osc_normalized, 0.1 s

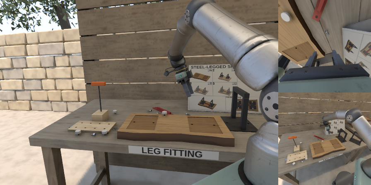R 587 -278 135, -29 -22 -93, 55 -84 2, 52. Camera -85 379 355, 86 -45 -22, -47 -88 -4

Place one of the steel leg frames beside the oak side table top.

[-0.130, -0.081, 0.056, 0.011, -0.053, -0.217, 0.05]
